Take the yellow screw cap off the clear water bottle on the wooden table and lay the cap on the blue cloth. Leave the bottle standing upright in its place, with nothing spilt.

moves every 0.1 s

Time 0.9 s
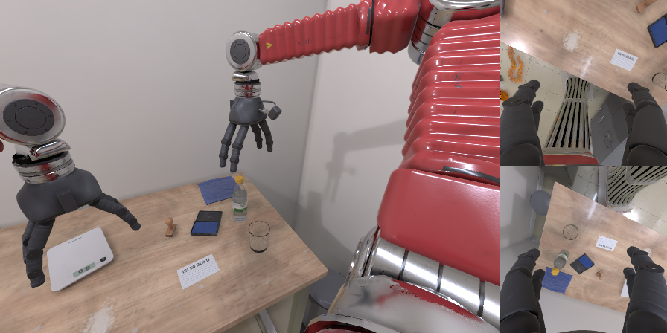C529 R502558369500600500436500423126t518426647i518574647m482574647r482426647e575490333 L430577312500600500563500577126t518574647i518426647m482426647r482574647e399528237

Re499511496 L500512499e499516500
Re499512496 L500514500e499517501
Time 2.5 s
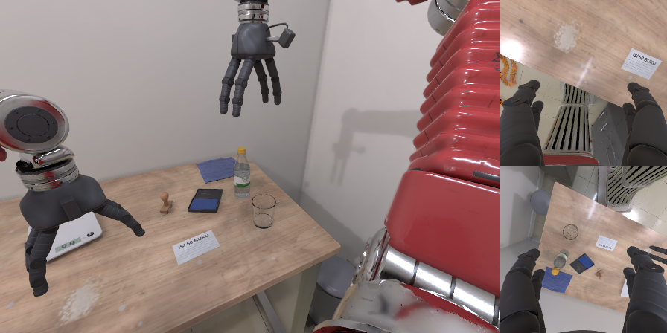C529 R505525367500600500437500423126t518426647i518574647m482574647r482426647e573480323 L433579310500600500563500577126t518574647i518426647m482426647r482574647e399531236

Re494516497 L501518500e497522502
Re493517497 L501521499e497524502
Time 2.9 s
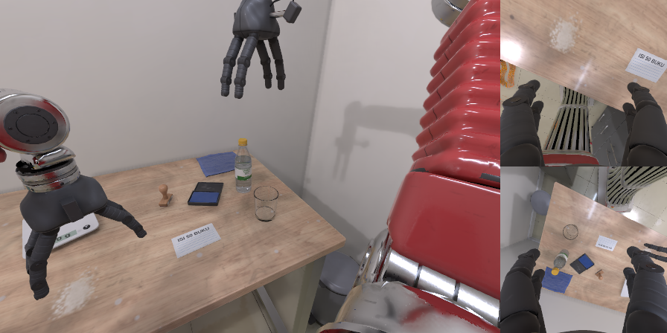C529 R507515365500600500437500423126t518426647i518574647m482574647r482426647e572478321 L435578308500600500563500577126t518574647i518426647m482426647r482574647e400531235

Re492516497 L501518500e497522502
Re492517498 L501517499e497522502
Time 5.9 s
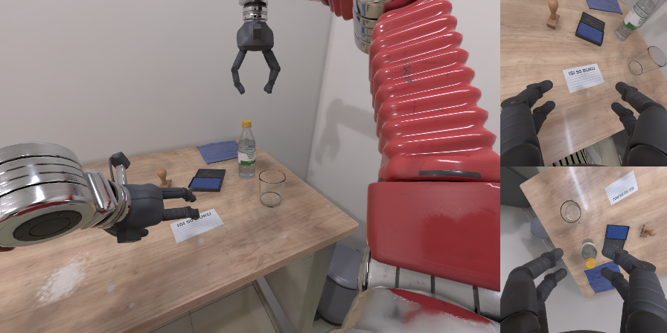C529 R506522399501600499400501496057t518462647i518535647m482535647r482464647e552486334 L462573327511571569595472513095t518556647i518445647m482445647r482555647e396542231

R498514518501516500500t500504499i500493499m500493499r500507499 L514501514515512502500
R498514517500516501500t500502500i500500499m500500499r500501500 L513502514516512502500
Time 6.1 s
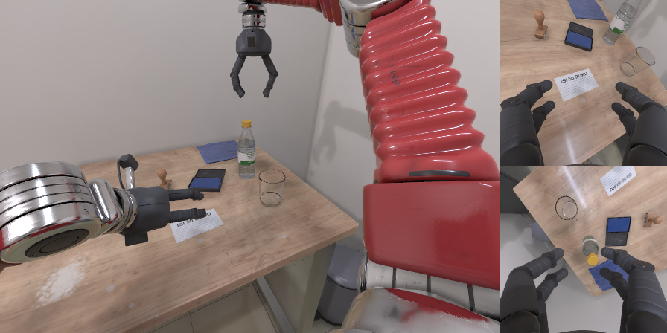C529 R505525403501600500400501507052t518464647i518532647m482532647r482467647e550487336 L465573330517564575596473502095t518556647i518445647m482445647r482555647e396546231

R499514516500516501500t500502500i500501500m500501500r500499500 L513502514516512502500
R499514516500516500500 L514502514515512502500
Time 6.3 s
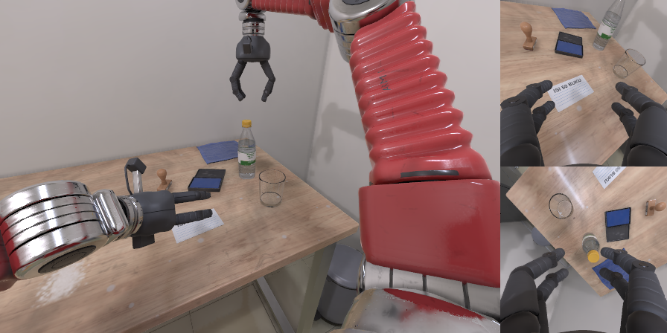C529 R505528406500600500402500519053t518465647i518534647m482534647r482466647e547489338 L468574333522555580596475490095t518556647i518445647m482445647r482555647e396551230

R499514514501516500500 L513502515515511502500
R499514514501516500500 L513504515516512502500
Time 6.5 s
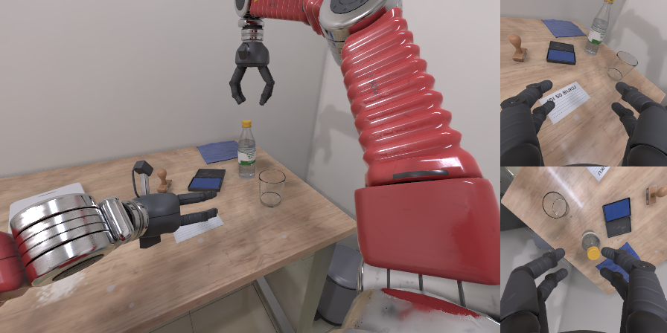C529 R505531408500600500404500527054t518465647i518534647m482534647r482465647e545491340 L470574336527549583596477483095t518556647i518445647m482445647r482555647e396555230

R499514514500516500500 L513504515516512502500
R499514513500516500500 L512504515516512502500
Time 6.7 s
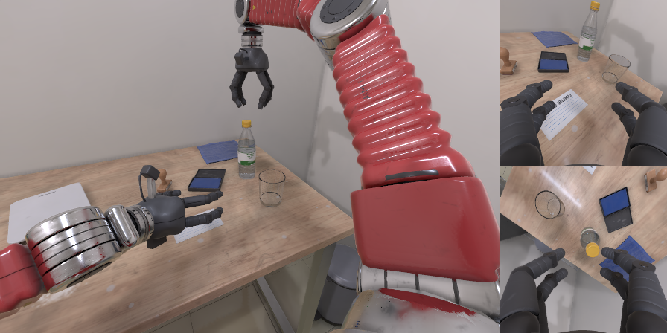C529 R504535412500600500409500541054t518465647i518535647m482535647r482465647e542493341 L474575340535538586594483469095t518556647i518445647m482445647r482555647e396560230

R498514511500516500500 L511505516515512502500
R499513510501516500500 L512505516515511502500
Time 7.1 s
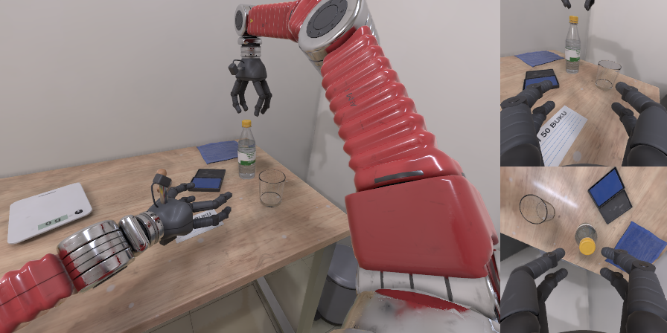C529 R504541417500600500420500560054t518465647i518535647m482535647r482465647e539496344 L478577347548522585588494453095t518556647i518445647m482445647r482555647e399567232

R499507505500509500500 L507503511511508501500
R499505503500506500500 L506502509508506501500
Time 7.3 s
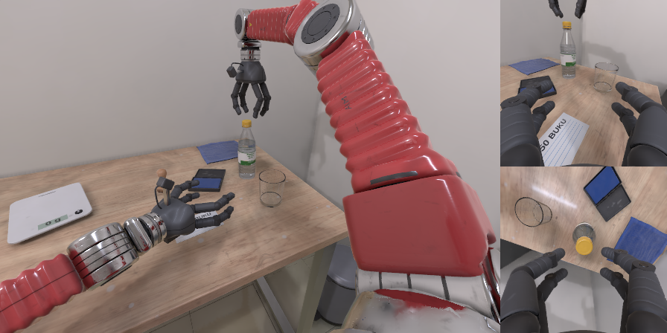C529 R503542418500600500424500564054t518465647i518535647m482535647r482465647e538498345 L480578349551517584585498448095t518556647i518445647m482445647r482555647e401568233

L503500504504503501500
R501499500
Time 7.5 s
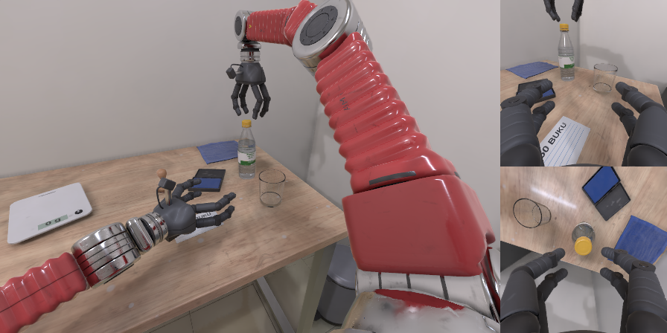C529 R503543418500600500425500566054t518465647i518535647m482535647r482465647e537498345 L480578350554514583584500446095t518556647i518445647m482445647r482555647e401568234

hold
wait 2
R501498499 L501498499
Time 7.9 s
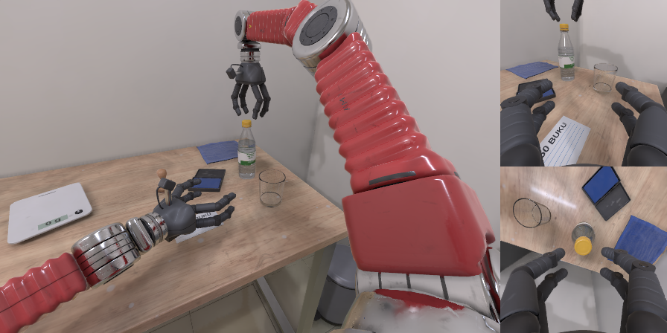C529 R503543418500600500425500566054t518465647i518535647m482535647r482465647e537498345 L480578350554514583584500446095t518556647i518445647m482445647r482555647e401568234

R502497499 L502497499
R502497499
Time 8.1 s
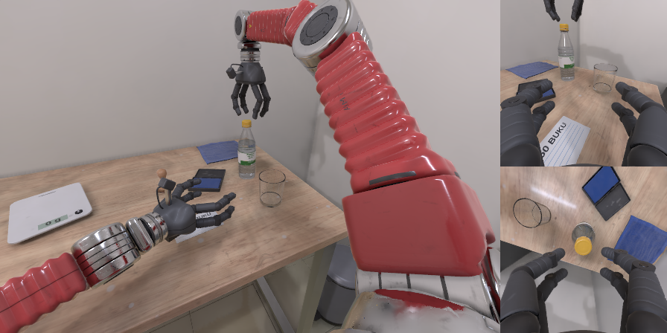C529 R503543418500600500425500566054t518465647i518535647m482535647r482465647e537498345 L480578350554514583584500446095t518556647i518445647m482445647r482555647e401568234

hold
hold
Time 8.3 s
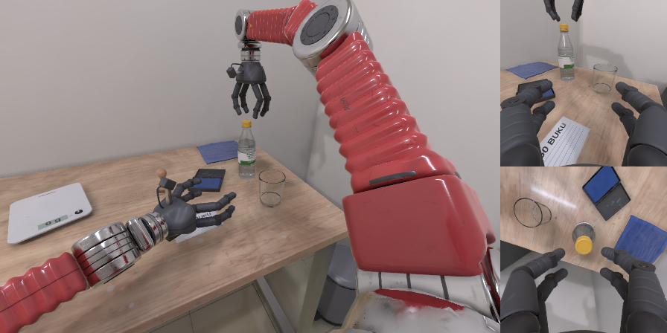C529 R503543418500600500425500566054t518465647i518535647m482535647r482465647e538498345 L480578350554514583584500446095t518556647i518445647m482445647r482555647e401568234

R501502498500503500500t500502500i500498500m500498500r500502500
R501507498500505501500t500504499i500494499m500494499r500506499
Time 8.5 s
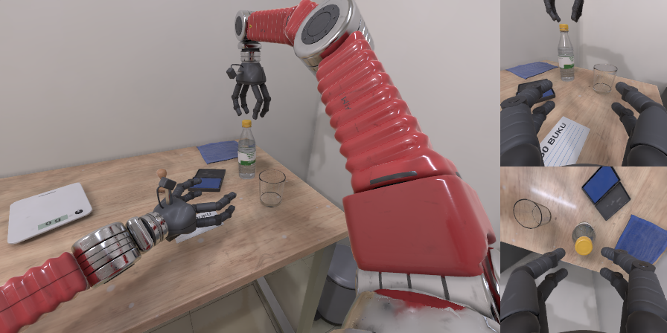C529 R503544418500600500427500568052t518466647i518534647m482534647r482466647e538498345 L480578350554514583584500446095t518556647i518445647m482445647r482555647e401568234

R501512498500505501500t500501500i500499500m500499500r500501500
R501514498500505500500t500503500i500497500m500497500r500503500
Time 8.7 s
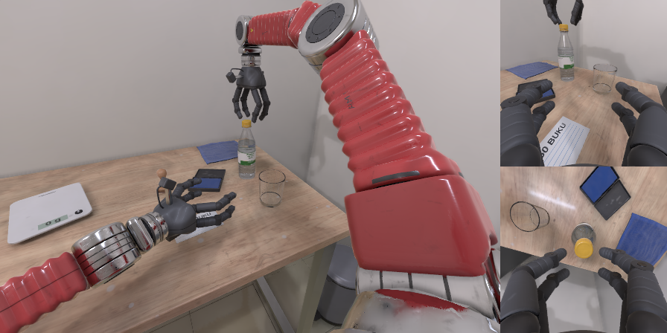C529 R503547418500600500429500571048t518467646i518532646m482532646r482468646e539497345 L480578350554514583584500446095t518556647i518445647m482445647r482555647e401568234

R500512499500504500500i500496500m500496500r500504500
R500508499t500510498i500485497m500485497r500515497
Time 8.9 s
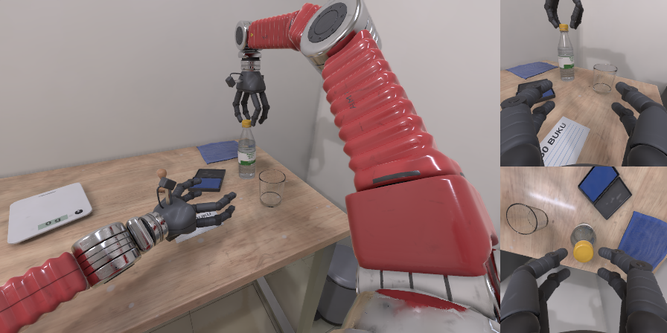C529 R503549417500600500431500572045t518469647i518530647m482530647r482470647e541497345 L480578350554514583584500446095t518556647i518445647m482445647r482555647e401568234

R501504499t500502500i500498500m500498500r500502500
hold
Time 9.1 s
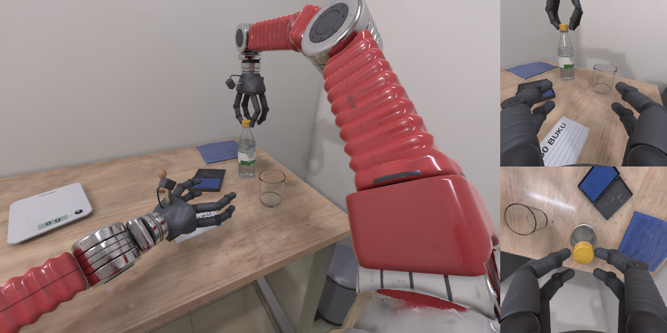C529 R503550417500600500431500572035t518473646i518524646m482524646r482476646e541497345 L480578350554514583584500446095t518556647i518445647m482445647r482555647e401568234

Ri500506501
Rt500501500i500499500m500499500r500501500
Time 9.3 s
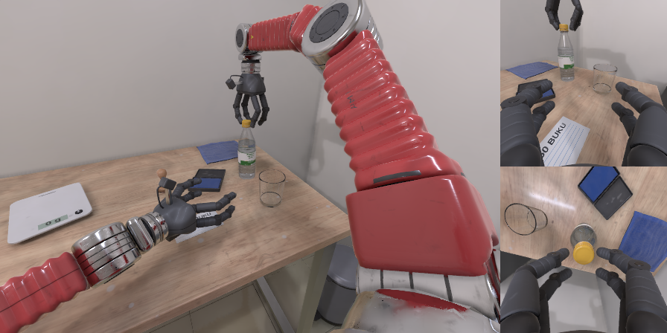C529 R503550417500600500431500572040t518471646i518528646m482527646r482473646e541497345 L480578350554514583584500446095t518556647i518445647m482445647r482555647e401568234

Rt500505500i500494500m500494500r500506500
Rt500509500i500490500m500490500r500510500
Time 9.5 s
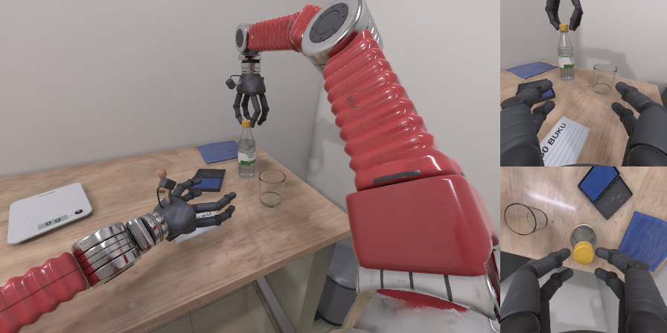C529 R503550417500600500431500572033t518475646i518524646m482524646r482476646e541497345 L480578350554514583584500446095t518556647i518445647m482445647r482555647e401568234

Rt500511500i500489500m500489500r500511500
Rt500507500i500501500m500495500r500505500
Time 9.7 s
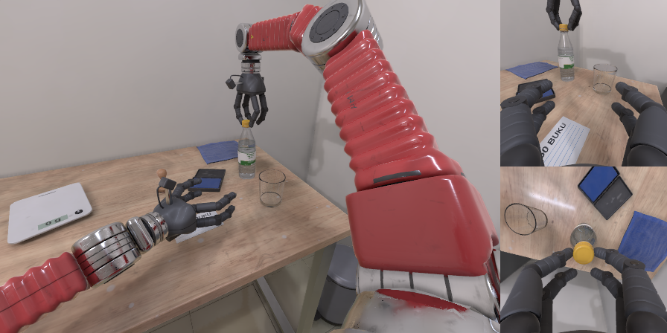C529 R503550417500600500431500572027t518479647i518522647m482517647r482483647e541497345 L480578350554514583584500446095t518556647i518445647m482445647r482555647e401568234

Rt500498499m500495500r500505500
Rt500509497i500485495m500490496r500510496
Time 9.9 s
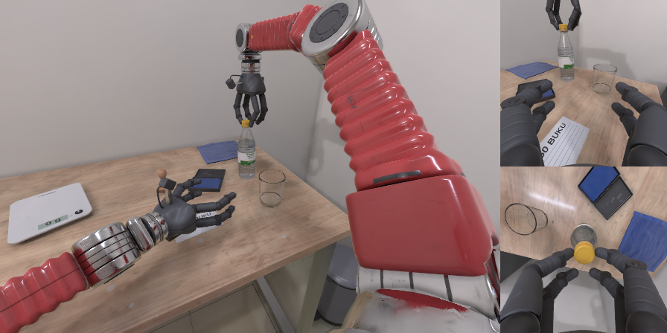C529 R503550417500600500431500572029t518478647i518524647m482515646r482485646e541497345 L480578350554514583584500446095t518556647i518445647m482445647r482555647e401568234

Rt500517493i500471489m500479490r500521490
Rt500525489i500465483m500473484r500527484
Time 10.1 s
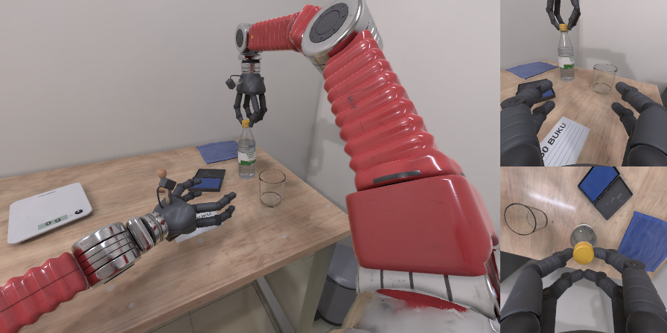C529 R503550417500600500431500572025t518479647i518521646m482506642r482494642e541497345 L480578350554514583584500446095t518556647i518445647m482445647r482555647e401568234

Ri500467484m500480489r500520489
Rt500525489i500466484
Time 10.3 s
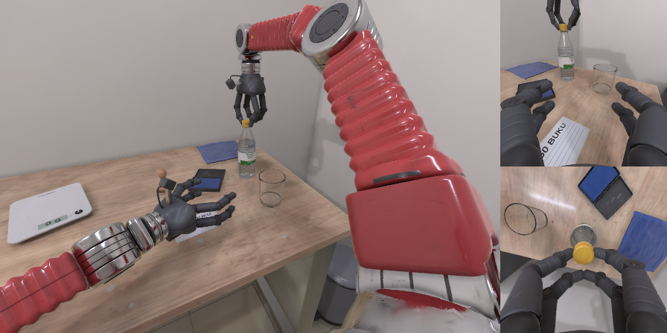C529 R503550417500600500431500572025t518480646i518521646m482505642r482495642e541497345 L480578350554514583584500446095t518556647i518445647m482445647r482555647e401568234

hold
hold
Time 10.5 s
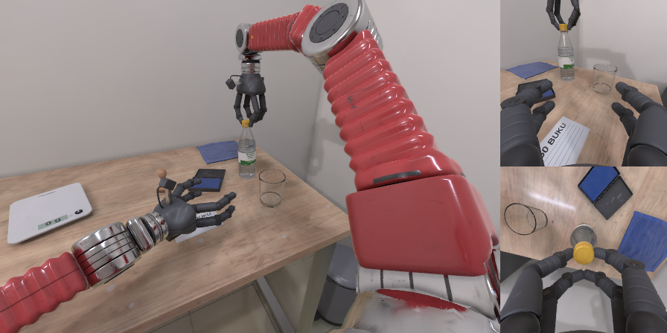C529 R503550417500600500431500572024t518480646i518521646m482505642r482495642e541497345 L480578350554514583584500446095t518556647i518445647m482445647r482555647e401568234

R501496499
R501493499
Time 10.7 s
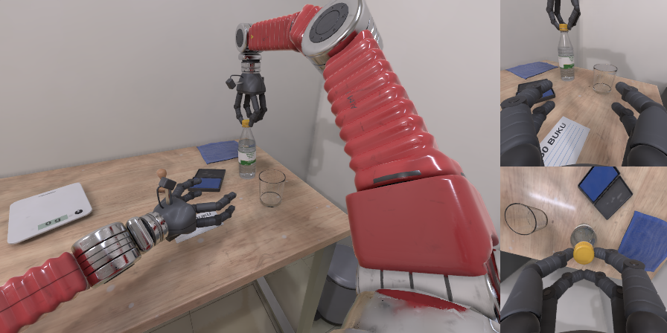C529 R503550417500600500431500572024t518480646i518521646m482505642r482495642e541497345 L480578350554514583584500446095t518556647i518445647m482445647r482555647e401568234

R500488495501499500500
R498485490501496500500
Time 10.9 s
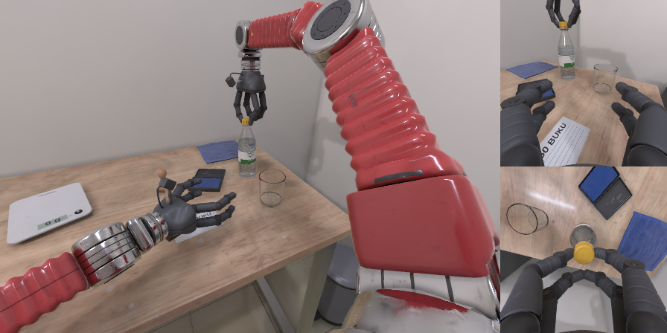C529 R503548416500600500430500572025t518481646i518521647m482505642r482495642e541496344 L480578350554514583584500446095t518556647i518445647m482445647r482555647e401568234

R497485485500493500500
R497487481499491500500
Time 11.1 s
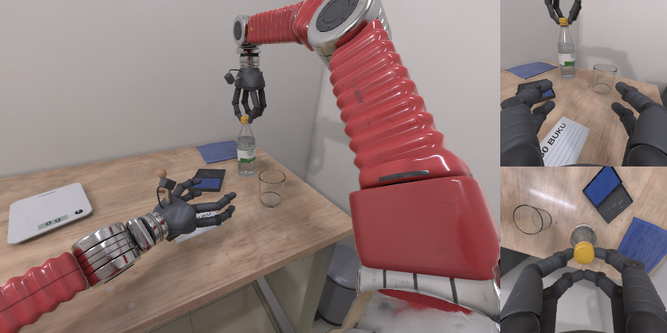C529 R503546414500600500427500569024t518481646i518521647m482505642r482495642e542494342 L480578350554514583584500446095t518556647i518445647m482445647r482555647e401568234

R496491476500489501500e519488490
R495495470500486501500
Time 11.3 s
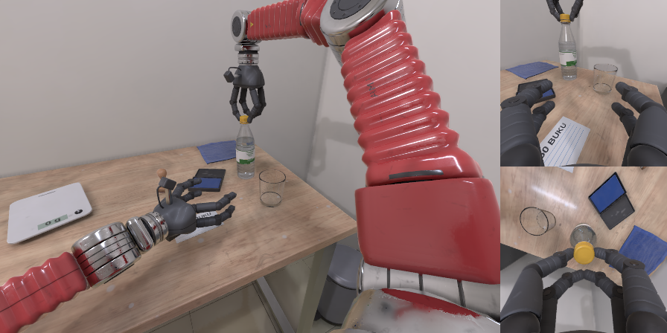C529 R501544408500600501421499561024t518481646i518521647m482505642r482495642e546491340 L481578350554514583584500446095t518556647i518445647m482445647r482555647e401568234

R493497464500483500500 L501498498
R491497461499481500500
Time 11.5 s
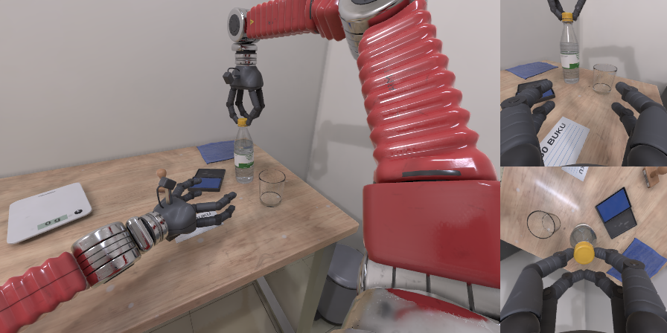C529 R500545401500600501414500550024t518481646i518521647m482505642r482495642e551489337 L480578350554514583584500446095t518556647i518445647m482445647r482555647e401568234

R491497458499481500500
R492497459500481501500 L501498501t500498500
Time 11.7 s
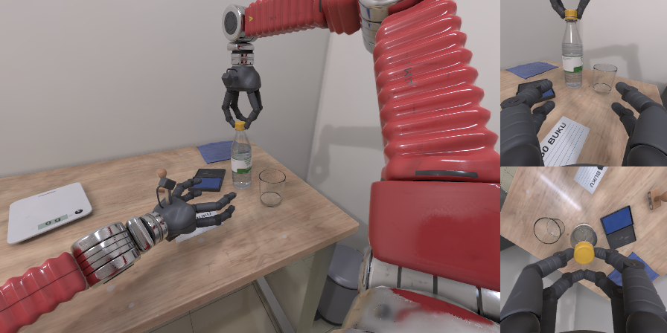C529 R498545392500600500407500538024t518481646i518521647m482505642r482495642e555486334 L480578350554514583584500446095t518556647i518445647m482445647r482555647e401568234

R493497462500482500500 L507499508t500496500i500503500m500503500r500497500
R493497467499485500500e513497493 L513500517t500492500i500509500m500509500r500491500e516506515
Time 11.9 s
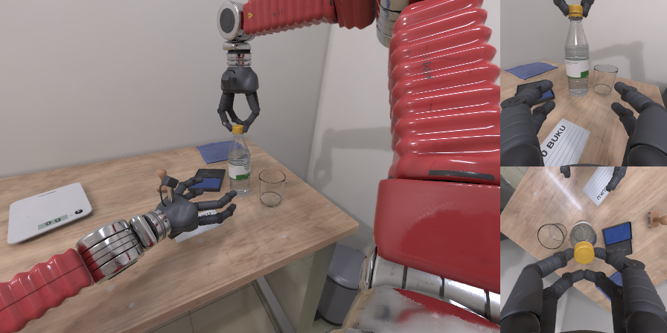C529 R496544385500600501403500526024t518481646i518521647m482505642r482495642e559484332 L482578352554514583584500446090t518553647i518446647m482446647r482554647e402568235

R494500473499488500500 L520503528t500498500i500501500m500501500r500499500e525505523
R496504478499490500500 L523504534501500499500i500501500m500501500r500499500e531499529
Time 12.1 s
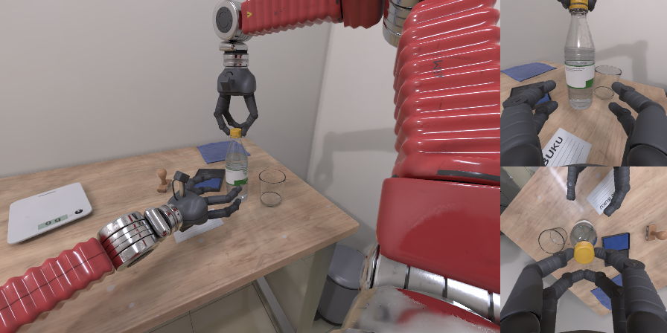C529 R495545379500600501402500518024t518481646i518521647m482505642r482495642e561484331 L486579359554514583584500446085t518550647i518449647m482449647r482551647e407569240

R498507483499492500500 L523502532t500495500i500508500m500508500r500492500e530495527
R498510487499494500500 L518502525t500500499i500503499m500503499r500497499e525496521
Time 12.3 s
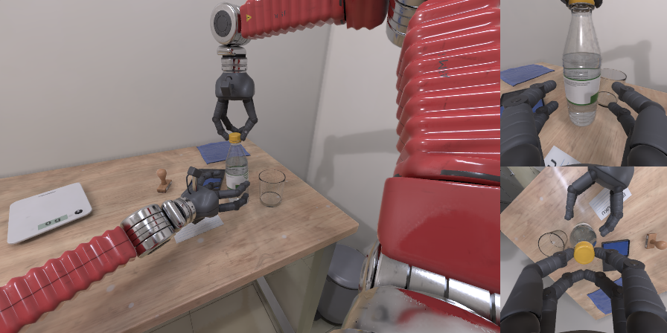C529 R494548376500600500401500512024t518481646i518521647m482505642r482495642e562484330 L491580365554513583584500445079t518548647i518453647m482453647r482547647e413567246

R498508493 L511501517t500498500i500502500m500502500r500498500e518497514
R500504497 L507501510t500498500i500504500m500504500r500496500e512498508
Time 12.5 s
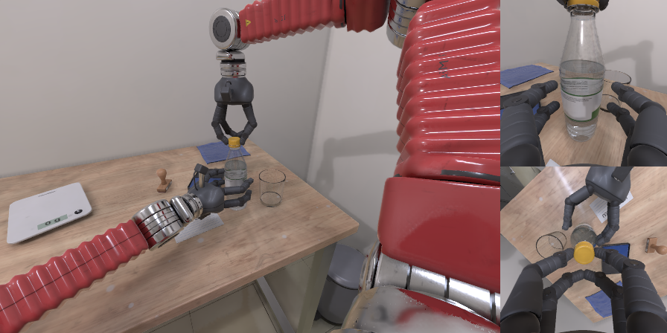C529 R494550375500600500401500511024t518481646i518521647m482505642r482495642e563484330 L492580369554513583584500446080t518549647i518453647m482453647r482547647e418566249

R501500499500500501500 L504499504t500493500i500510500m500510500r500490500e506500504
R501499499 Lt500499500i500499500m500499500r500501500e502501502
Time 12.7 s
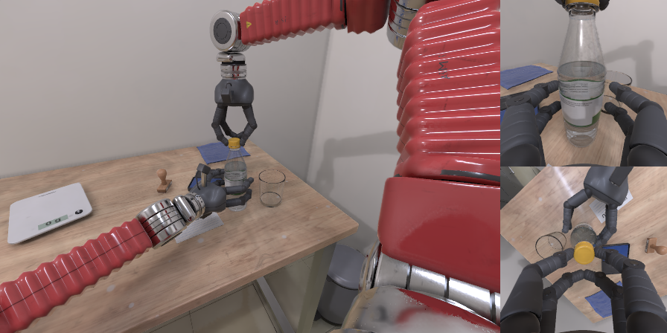C529 R494550375499600500401499511024t518481646i518521647m482505642r482495642e563484331 L493581369554513583584500446070t518544647i518459647m482459647r482541647e419566250

hold
Lt500499500i500502500m500502500r500498500
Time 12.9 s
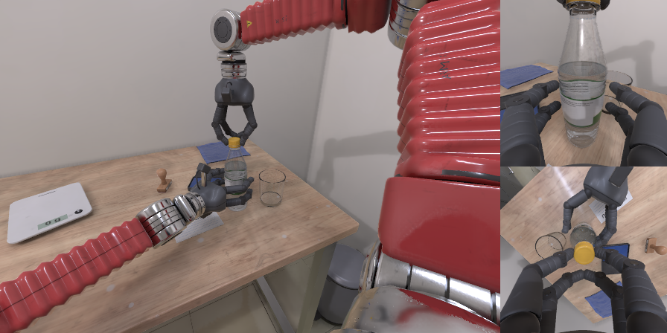C529 R494550375499600500401499511024t518481646i518521647m482505642r482495642e563484331 L493580369554513583584500446075t518546647i518455647m482455647r482545647e419566250

Rt500523490i500465483 Lt500494500i500509500m500509500r500491500
Lt500490500i500512500m500512500r500488500
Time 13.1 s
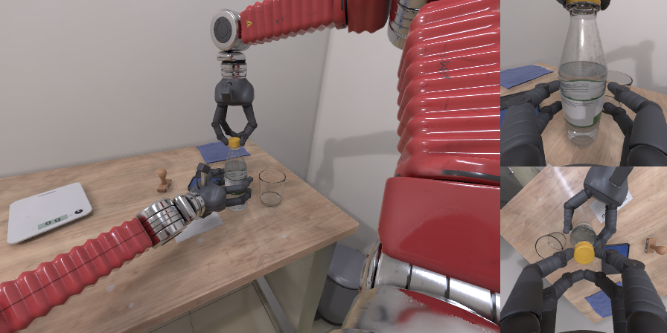C529 R494550375499600500401499511024t518481646i518521647m482505642r482495642e563484331 L493580369554513583584500446065t518542647i518461647m482461647r482539647e419566250

Lt500489500i500511500m500511500r500489500
Lt500489500i500499500m500499500r500500499
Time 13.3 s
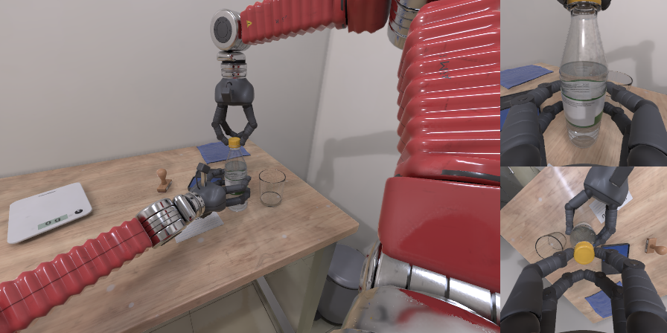C529 R494550375499600500401499511024t519481646i518521647m482505642r482495642e563484331 L493580369554513583584500446058t518537647i518463647m482463647r482537647e419566250

Lt500498499i500505499m500504499r500495499
Lt500493498i500515497m500515497r500486497
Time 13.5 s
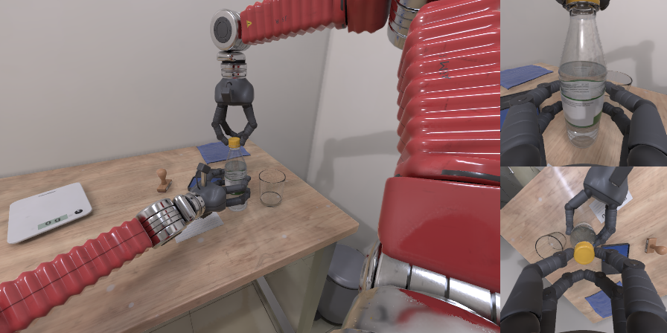C529 R494550375499600500401499511024t519481646i518521647m482505642r482495642e563484331 L493580369554513583584500446058t518536647i518462647m482462647r482537647e419566250

Lt500488497i500525494m500525494r500479495
Lt500485497i500525494m500525494r500476495
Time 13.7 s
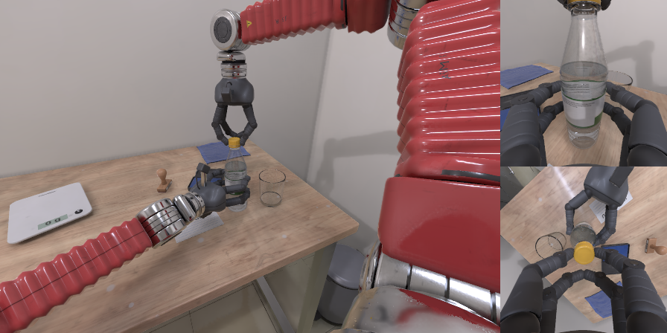C529 R494550375500600500401500511024t519481646i518521647m482505642r482495642e563484331 L493580369554513583584500446055t518536646i518465646m482465646r482536646e419566250

Li500523495m500522495
Li500521495
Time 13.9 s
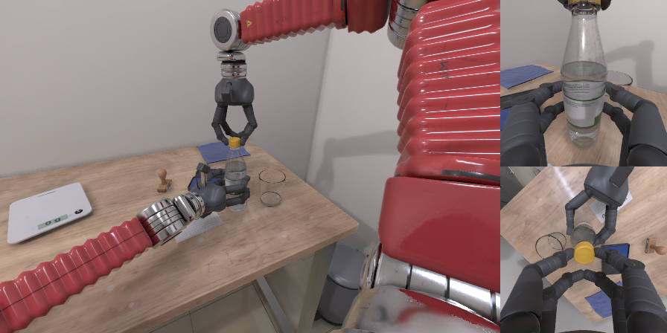C529 R494550375500600500401500510024t519481646i518521647m482505642r482495642e563484331 L493580369554513583584500446053t518535646i518466646m482466646r482535646e419566250

Lr500477495
hold
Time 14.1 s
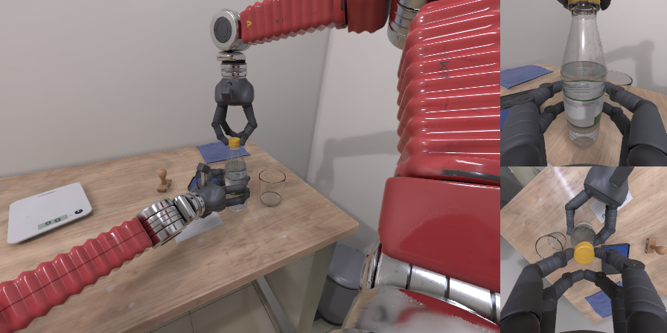C529 R494550375500600500401500510024t519481646i518521647m482505642r482495642e563484331 L493580369554513583584500446053t518535646i518466646m482466646r482535646e419566250

Ri500464482m500480489r500520489
R500499500500497500500t500525489i500463481m500479488r500521488
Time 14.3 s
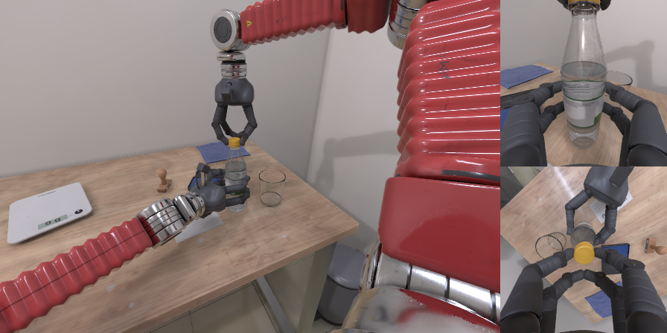C529 R494550375500600500401500510024t519481646i518521647m482505642r482495642e563484331 L493580369554513583584500446053t518535646i518466646m482466646r482535646e419566250

R500500500500494500500
R499500500500489500500
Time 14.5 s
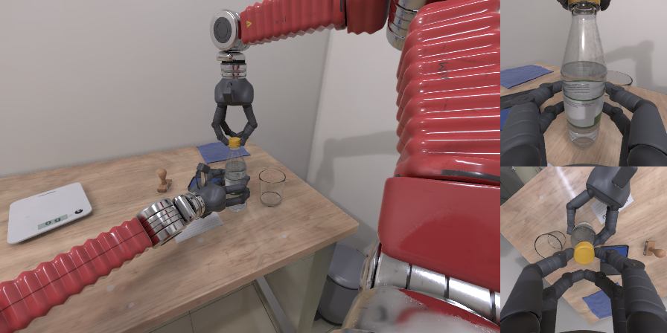C529 R494550375500600500400500505024t519481646i518521646m482505642r482495642e563485331 L493580369554513583584500446053t518535646i518466646m482466646r482535646e419566250

R498499499500483500500
R496499499500473500500
